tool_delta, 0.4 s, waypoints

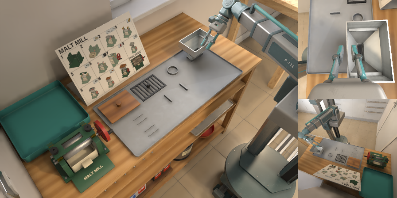R 289 850 1001, -48 77 -43, -66 0 75, 22. Base. Camera 970, -1 79 61, 100 1 0

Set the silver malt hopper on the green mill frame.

R499500501500500500478 B500500500
